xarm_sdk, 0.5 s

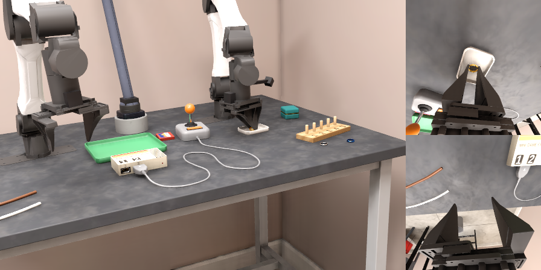R 399 -293 119, 5 6 -100, -6 100 6, 75. L 255 275 18, 0 1 -100, 99 12 0, 20. Camera 1393 -535 406, -84 47 -28, 50 86 -5
right.set_servo_cartesian([399.2, -292.7, 119.2, 176.6, 3.0, -176.8])
right.set_gripper_position(850)
left.set_servo_cartesian([255.4, 275.3, 17.7, -179.8, -0.7, 96.9])
left.set_gripper_position(222)

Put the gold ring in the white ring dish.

left.set_servo_cartesian([256.0, 275.1, 15.9, -180.0, -0.6, 97.0])
left.set_gripper_position(392)
